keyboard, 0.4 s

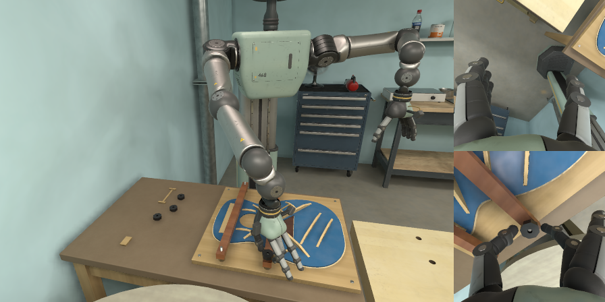R 103 594 591, 0 100 0, 62 0 -78, 39, tips 0 -29 145, 23 99 133, 0 28 146, -23 99 132. L 644 395 982, 0 100 1, -98 1 -17, 126, tips 0 76 145, 23 -74 147, 0 -74 147, -23 -74 147. Base. Camera 670, -1 41 91, 100 3 0

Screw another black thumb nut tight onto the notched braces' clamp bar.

R> a3 r10 w2 thumb 0 -1 0 index 0 1 -1 ring 0 2 -2
